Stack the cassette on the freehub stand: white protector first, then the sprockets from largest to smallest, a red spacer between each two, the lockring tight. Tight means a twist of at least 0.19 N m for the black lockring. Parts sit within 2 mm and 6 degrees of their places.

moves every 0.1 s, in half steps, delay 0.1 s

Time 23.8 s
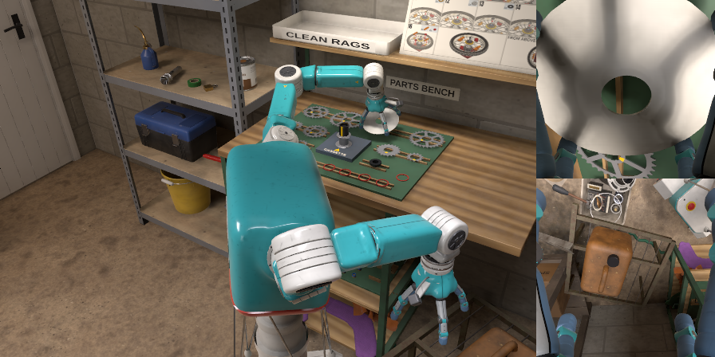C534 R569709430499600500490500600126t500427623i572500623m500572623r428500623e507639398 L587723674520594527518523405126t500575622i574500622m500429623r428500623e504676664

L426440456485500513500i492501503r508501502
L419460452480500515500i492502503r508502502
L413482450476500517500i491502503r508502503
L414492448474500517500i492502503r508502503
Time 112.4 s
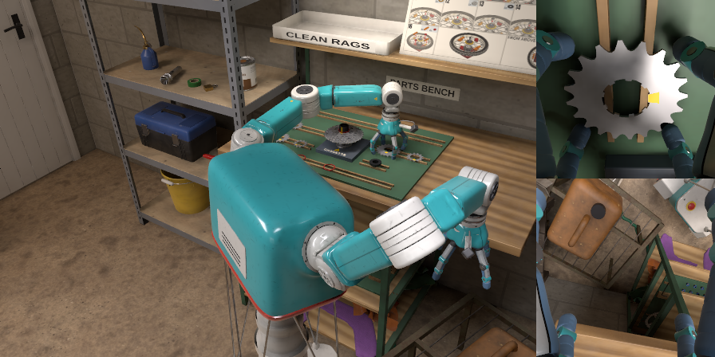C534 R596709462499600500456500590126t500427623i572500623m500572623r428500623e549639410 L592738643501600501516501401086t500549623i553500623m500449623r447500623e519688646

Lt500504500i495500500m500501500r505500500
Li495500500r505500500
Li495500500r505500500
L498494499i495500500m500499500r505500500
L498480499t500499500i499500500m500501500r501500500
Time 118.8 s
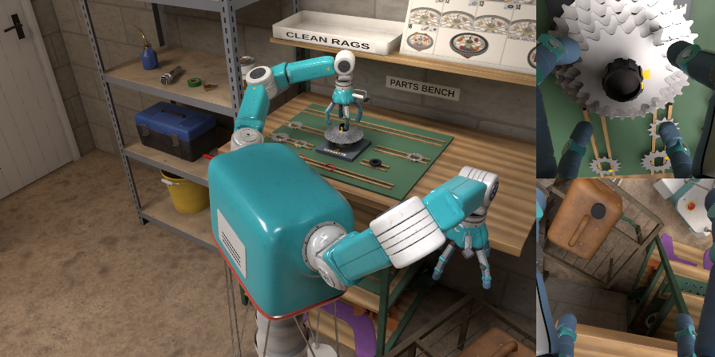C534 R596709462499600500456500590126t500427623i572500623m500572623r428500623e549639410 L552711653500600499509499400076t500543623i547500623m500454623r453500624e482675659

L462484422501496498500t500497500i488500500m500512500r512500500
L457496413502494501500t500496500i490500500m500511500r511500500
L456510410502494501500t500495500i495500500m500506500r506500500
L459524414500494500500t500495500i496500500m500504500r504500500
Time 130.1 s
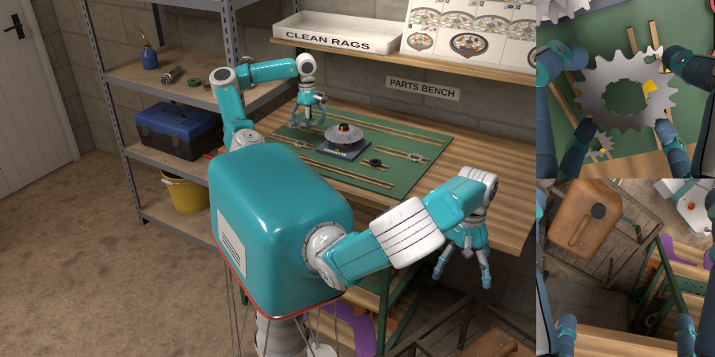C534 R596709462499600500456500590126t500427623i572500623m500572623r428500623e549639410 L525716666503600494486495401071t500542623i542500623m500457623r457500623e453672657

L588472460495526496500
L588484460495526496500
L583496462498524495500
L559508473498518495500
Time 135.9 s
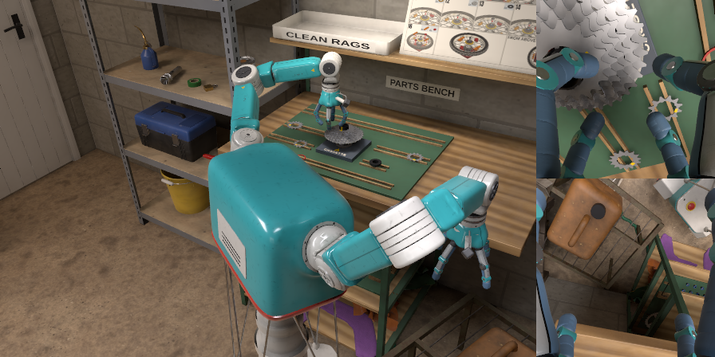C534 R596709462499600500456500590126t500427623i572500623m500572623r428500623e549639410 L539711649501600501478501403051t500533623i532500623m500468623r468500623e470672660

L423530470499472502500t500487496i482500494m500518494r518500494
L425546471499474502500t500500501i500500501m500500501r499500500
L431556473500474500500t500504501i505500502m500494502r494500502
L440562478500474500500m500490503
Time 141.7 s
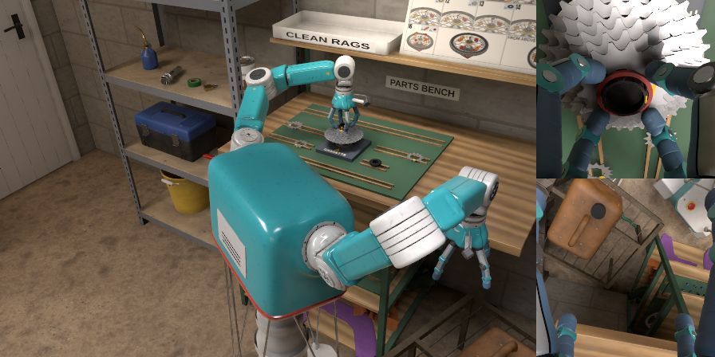C534 R596709462499600500456500590126t500427623i572500623m500572623r428500623e549639410 L553716654500600500516500401042t500528623i528500623m500472623r473500623e482676660

L498480499t500502500r498500500
L498486499r498500500
hold
hold
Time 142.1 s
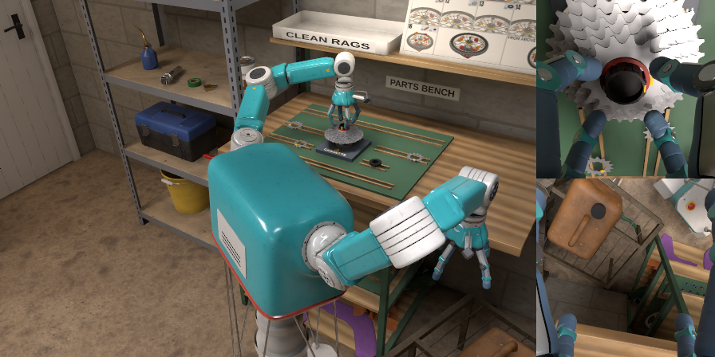C534 R596709462499600500456500590126t500427623i572500623m500572623r428500623e549639410 L553713654500600500516500401049t500531623i531500623m500469624r469500623e482675659

Lt500504500i504500500m500496500r496500500
L500496500t500512500i512500500m500488500r488500500
L500494500
L498492499
L492488507
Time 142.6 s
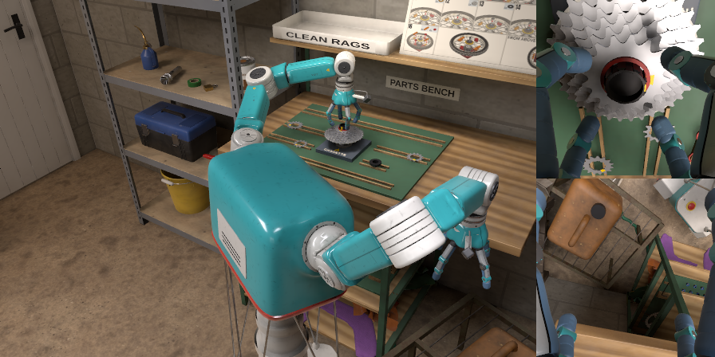C534 R596709462499600500456500590126t500427623i572500623m500572623r428500623e549639410 L553713654500600500516500401070t500542623i541500623m500459624r459500623e482675659

L482484518
L464488538
L446494556
L437504567
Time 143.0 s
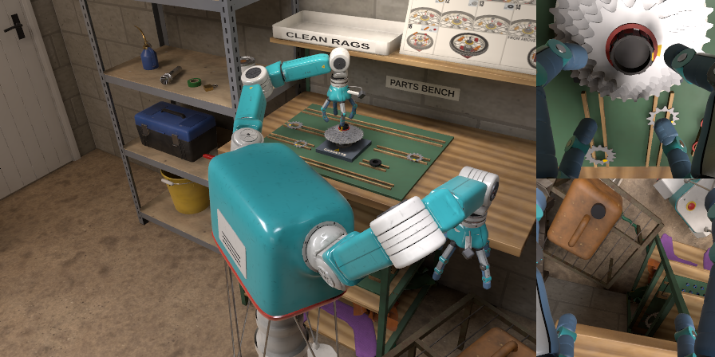C534 R596709462499600500456500590126t500427623i572500623m500572623r428500623e549639410 L547711660500600500516500401073t500543623i543500623m500457623r457500623e478674660

L435514571
L437526572
L438536570
L439540566
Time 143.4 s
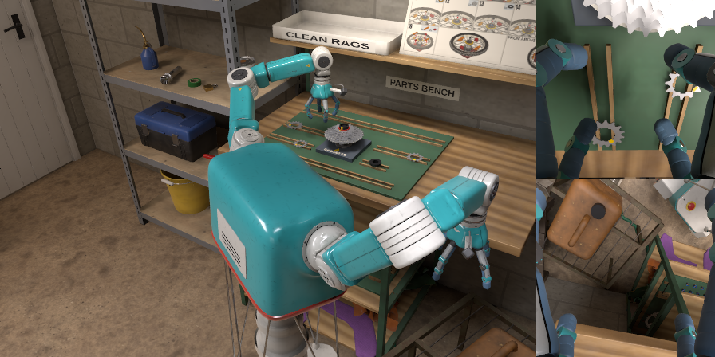C534 R596709462499600500456500590126t500427623i572500623m500572623r428500623e549639410 L534715676500600500516500401073t500543623i543500623m500457623r457500623e466675660

L439540566
L439542566
L439542566503500499500
L441540563
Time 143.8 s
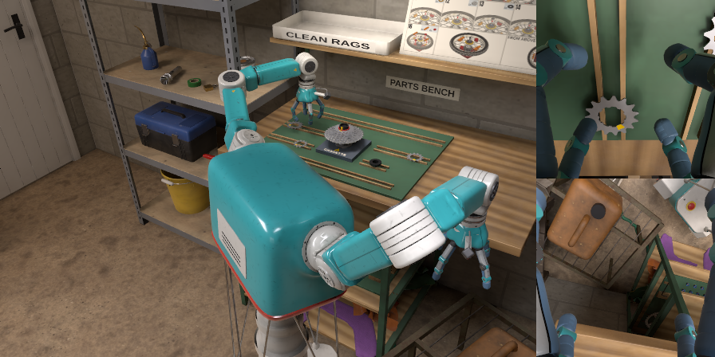C534 R596709462499600500456500590126t500427623i572500623m500572623r428500623e549639410 L521725690500600500516500401073t500543623i543500623m500457623r457500623e457676659

L446534556
L459526545
L472518531
L486508515
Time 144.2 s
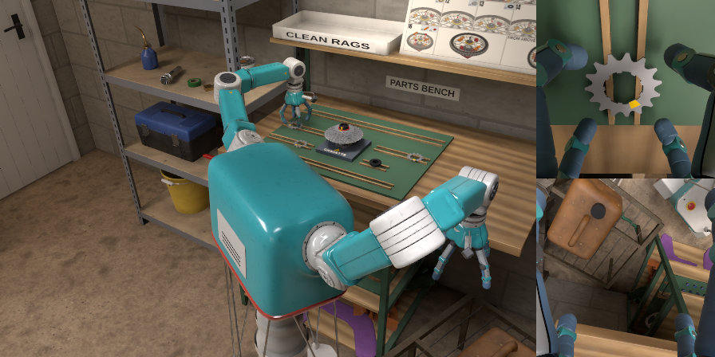C534 R596709462499600500456500590126t500427623i572500623m500572623r428500623e549639410 L511732702500600501516501401073t500543623i543500623m500457623r457500623e452677659

hold
hold
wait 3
L501498498
hold
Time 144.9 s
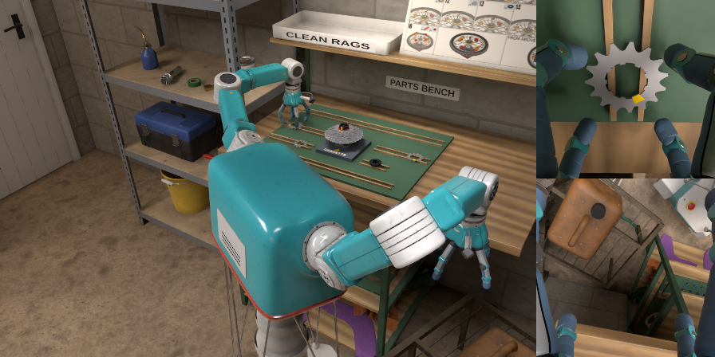C534 R596709462499600500456500590126t500427623i572500623m500572623r428500623e549639410 L510733703500600501516501401073t500543623i543500623m500457623r457500623e452678659

hold
hold
L500508500
L499520497
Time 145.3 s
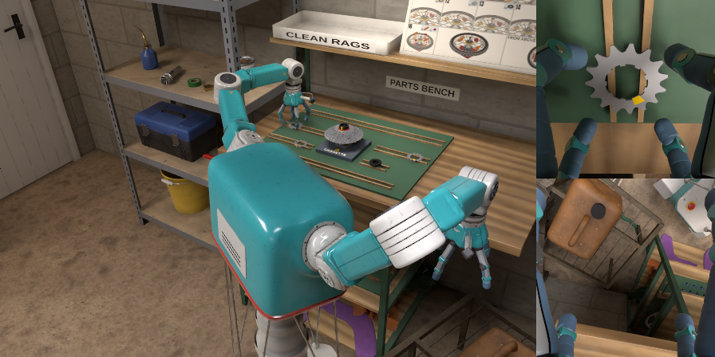C534 R596709462499600500456500590126t500427623i572500623m500572623r428500623e549639410 L510733703501600501515501401073t500543623i543500623m500457623r457500623e452678659

L499524497e504500502
L498520499e502500501
L498510499e500500500
Le500498500
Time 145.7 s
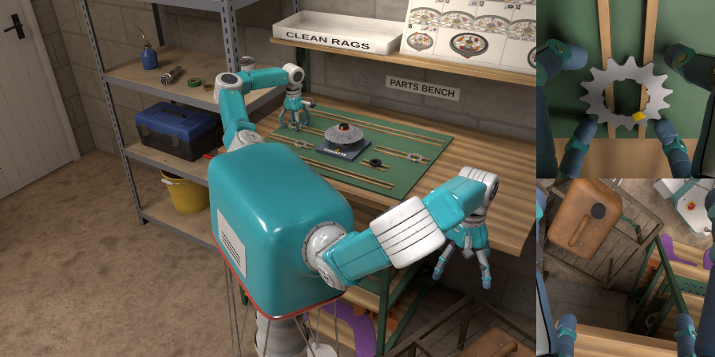C534 R596709462499600500456500590126t500427623i572500623m500572623r428500623e549639410 L511738703501600501515501401073t500543623i543500623m500457623r457500623e452678659

hold
hold
L498498499t500496500i496500500m500504500r504500500
L500494500t500495500i495500500m500505500r505500500
Lt500495500
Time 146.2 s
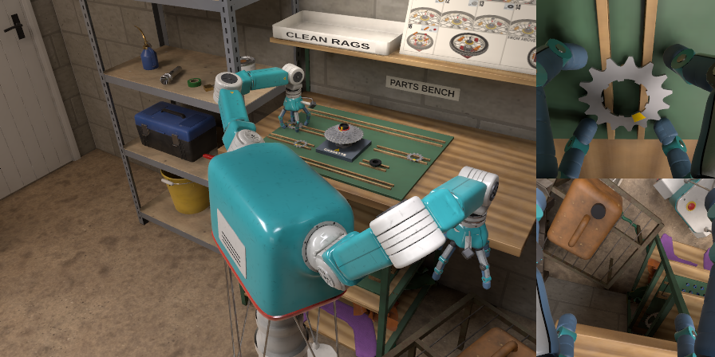C534 R596709462499600500456500590126t500427623i572500623m500572623r428500623e549639410 L510738703500600501515501401070t500542623i542500623m500458623r458500623e452678659

Lt500495500i495500500m500505500r505500500
Lt500495500i495500500m500505500r505500500
L498494499t500499500i499500500m500501500r501500500
L502480496t500498499i498500499m500503499r502500499
L507464490500496500500
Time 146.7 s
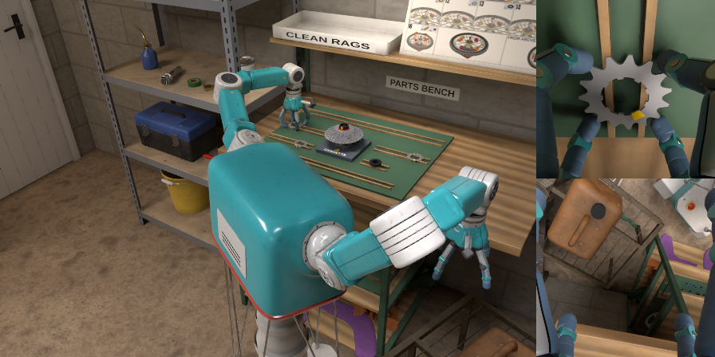C534 R596709462499600500456500590126t500427623i572500623m500572623r428500623e549639410 L510737702500600501516501401064t500538624i539500623m500461624r461500623e452677659

L525456472501482498500
L542454454500470496500i498500500
L552456443500464496500
L554458439500462496500
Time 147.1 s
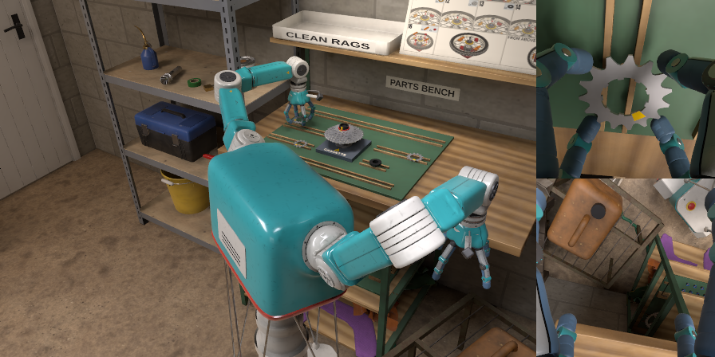C534 R596709462499600500456500590126t500427623i572500623m500572623r428500623e549639410 L517728695502600501531500405063t500538623i539500623m500461623r462500623e453676658

L554458439500462496500
L554456439498462495500
L554458439498462495500
L553458441497462496500
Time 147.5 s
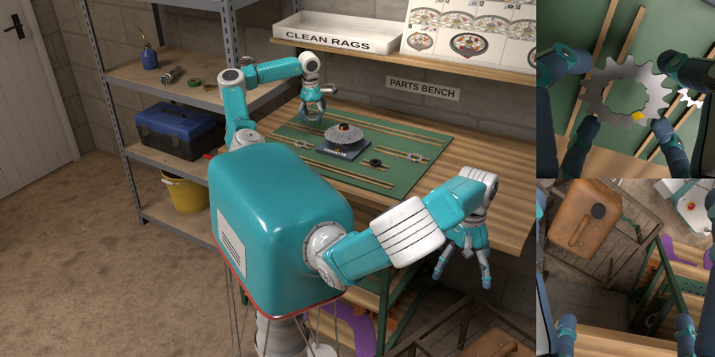C534 R596709462499600500456500590126t500427623i572500623m500572623r428500623e549639410 L529719682505600502556498417063t500538623i539500623m500461623r462500623e457675659

L554460439497462496500
L554464439498462495500
L554472439498462495500e542490500
L553480441498464495500e545490499
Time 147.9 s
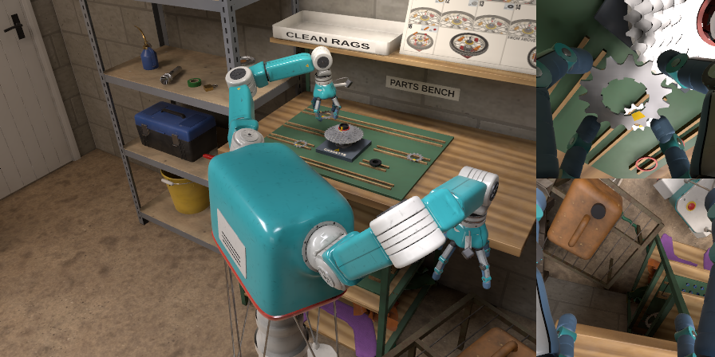C534 R596709462499600500456500590126t500427623i572500623m500572623r428500623e549639410 L541712669508600502577495436063t500538623i539500623m500461623r462500623e465674660

L552490443498464495500e545494499
L548498446498464495500
L537506456497472496500
L525514470497482496500
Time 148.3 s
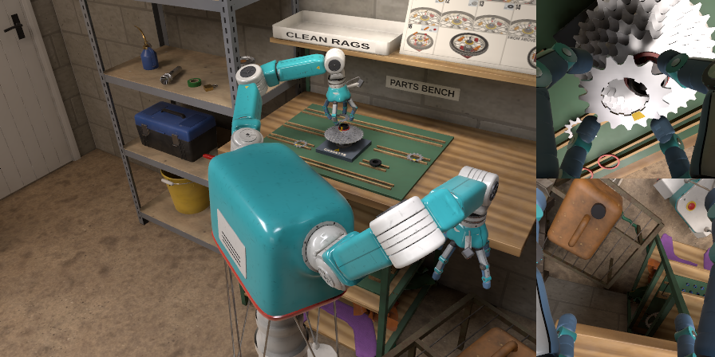C534 R596709462499600500456500590126t500427623i572500623m500572623r428500623e549639410 L552711657511599503590491458063t500538623i539500623m500461623r462500623e474672659

L511512486
L502506496500498500500
hold
hold
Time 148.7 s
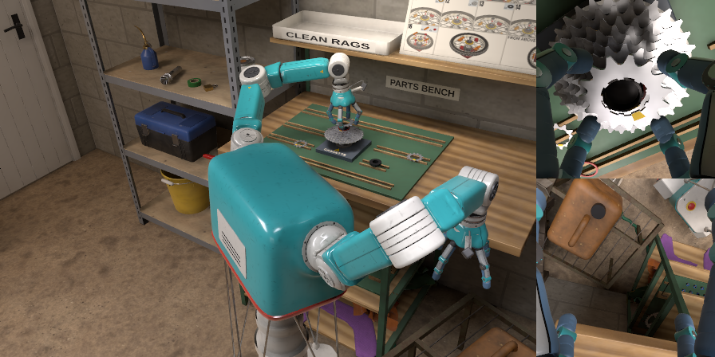C534 R596709462499600500456500590126t500427623i572500623m500572623r428500623e549639410 L554713654512599503593490464063t500538623i539500623m500461623r462500623e477673659

hold
hold
hold
L497496501
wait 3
L495502497
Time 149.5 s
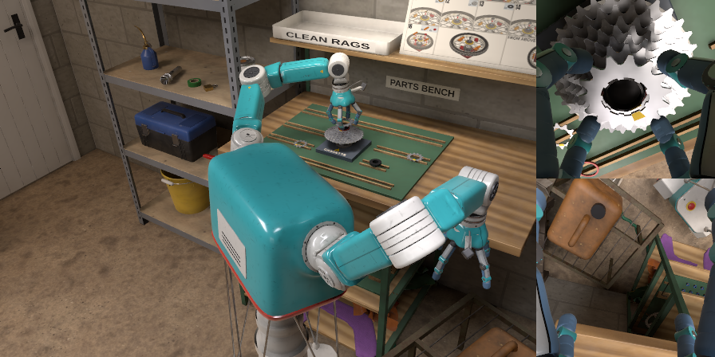C534 R596709462499600500456500590126t500427623i572500623m500572623r428500623e549639410 L554713654512599503593490463063t500538623i539500623m500461623r462500623e477673660

L490506497502500501500
L492506498
L496504498
L498502499
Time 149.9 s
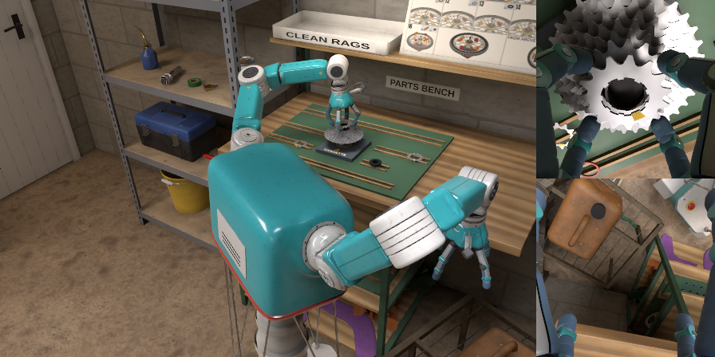C534 R596709462499600500456500590126t500427623i572500623m500572623r428500623e549639410 L553714654511599504593491463063t500538623i539500623m500461623r462500623e476674660

L498502499
L500500500
L503498499
L503498499499500502500
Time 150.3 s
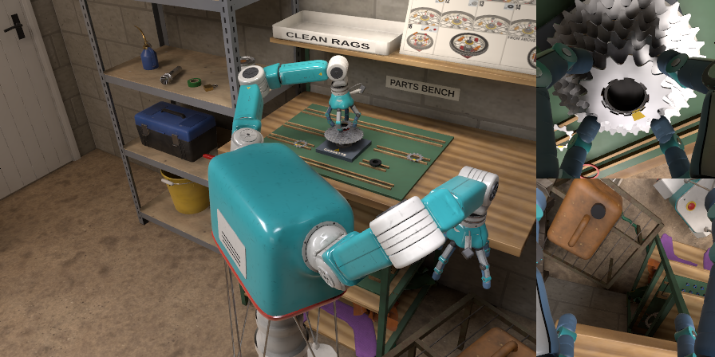C534 R596709462499600500456500590126t500427623i572500623m500572623r428500623e549639410 L553715654511599504593491463063t500538623i539500623m500461623r462500623e476674660

L500498500499500506500
L500498500497500510500
L502498501497500512500
L500500500497500512500
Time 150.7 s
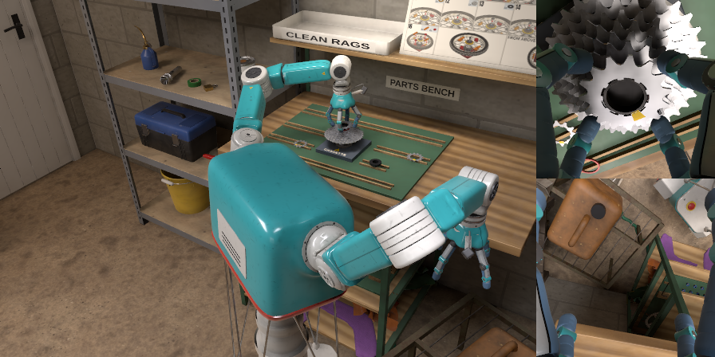C534 R596709462499600500456500590126t500427623i572500623m500572623r428500623e549639410 L553715654506600502593495464063t500538623i539500623m500461623r461500623e478674660

L498500499497500510500
L498498499499500506500
hold
hold
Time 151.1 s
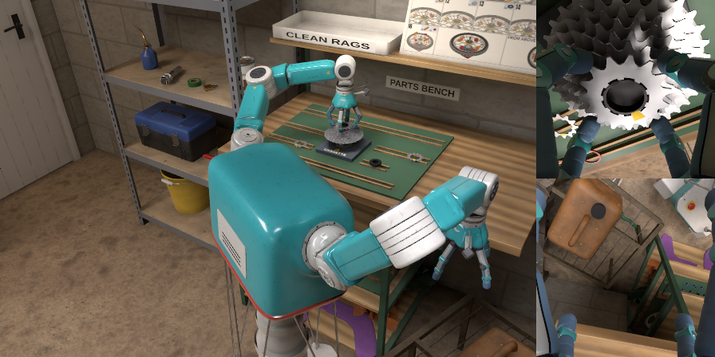C534 R596709462499600500456500590126t500427623i572500623m500572623r428500623e549639410 L553716654500600501593501464063t500538623i539500623m500461623r461500622e482674659

hold
L498502499
L498504499
hold
hold
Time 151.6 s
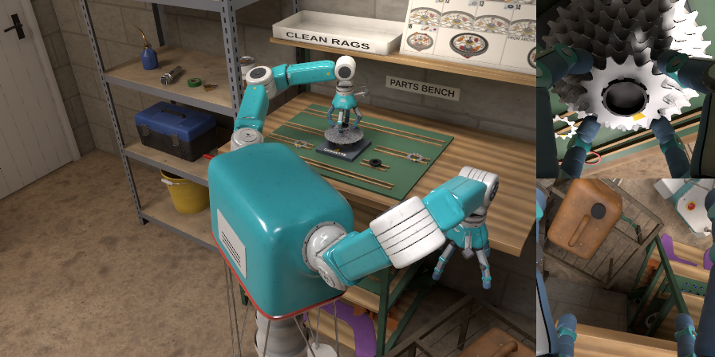C534 R596709462499600500456500590126t500427623i572500623m500572623r428500623e549639410 L553717654500600501593501464063t500538623i539500623m500461623r461500622e482675659

hold
Lt500499500i499500500m500502500r501500500
Lt500499500i499500500m500500501r500500501
Lt500502500i502500500m500498500r498500500
L500496500t500503500i503500500m500497500r497500500
L500492500t500504500i505500500m500496500r496500500
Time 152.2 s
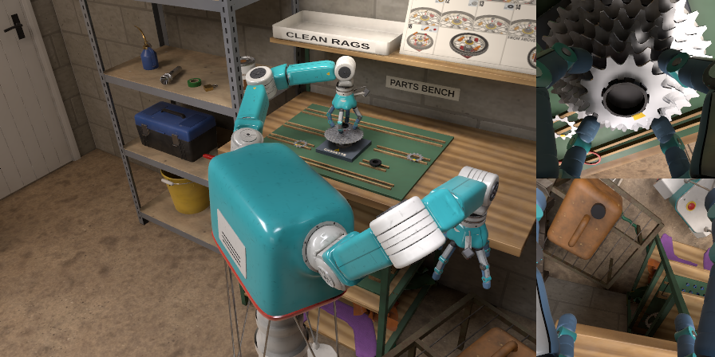C534 R596709462499600500456500590126t500427623i572500623m500572623r428500623e549639410 L553717654500600501593501464066t500539623i539500623m500460623r460500623e482675659

L498488499t500504500m500496500r496500500
L498484499t500503500
L498480499t500502500i502500500
hold
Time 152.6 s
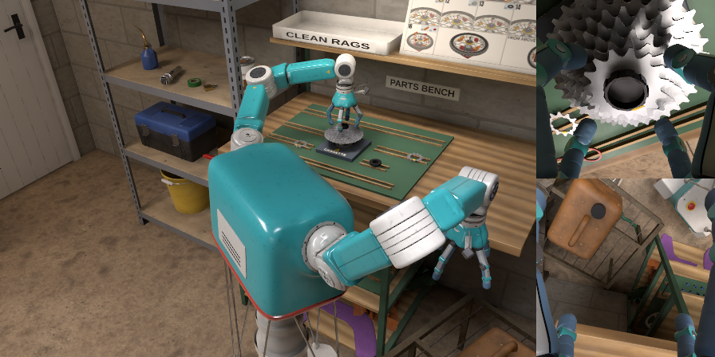C534 R596709462499600500456500590126t500427623i572500623m500572623r428500623e549639410 L553714654500600501593501464073t500543623i544500623m500456623r457500623e482674659

Lt500501500
hold
L500496500
hold
L496494498t500496500i496500500m500504500r504500500
L488488497500498500500t500488500i488500500m500512500r512500500
